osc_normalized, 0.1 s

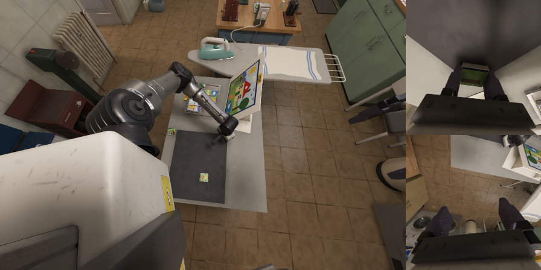R 499 43 588, 0 0 -100, 0 100 0, 94. L 378 305 24, 0 0 -100, -30 95 0, 45. Base. Head 75 69. Camera 175 54 814, 9 35 -93, 97 -26 0

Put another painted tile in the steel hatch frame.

[0.000, 0.000, 0.000, 0.000, 0.000, 0.000, -1.00, -0.008, 0.019, 0.040, -0.007, 0.002, -0.021, 0.24, 0.000, 0.000, 0.000, 0.000, 0.000]
